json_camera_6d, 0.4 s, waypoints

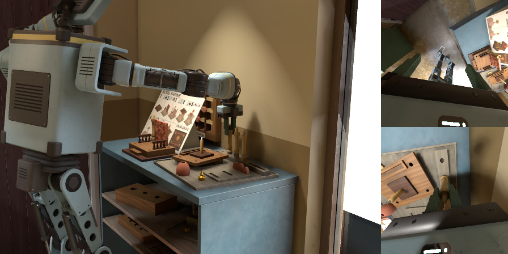R 175 23 2199, 1 98 21, 84 -12 53, 23. L -549 -321 2400, 0 98 21, 99 4 -16, 110. Base. Camera 610, 0 -98 -21
{"right": {"position": [0.175, 0.023, 2.199], "rotation": [-0.541, -0.170, 0.823, 0.841, -0.118, 0.528], "gripper": 0.023}, "left": {"position": [-0.549, -0.321, 2.400], "rotation": [0.167, -0.204, 0.965, 0.986, 0.035, -0.163], "gripper": 0.110}, "base": [0.000, 0.000, 0.000]}

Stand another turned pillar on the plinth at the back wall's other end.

{"right": {"position": [0.162, -0.020, 2.189], "rotation": [-0.541, -0.170, 0.824, 0.841, -0.118, 0.528], "gripper": 0.000}, "left": {"position": [-0.549, -0.321, 2.400], "rotation": [0.167, -0.204, 0.965, 0.986, 0.035, -0.163], "gripper": 0.110}, "base": [0.000, 0.000, 0.000]}
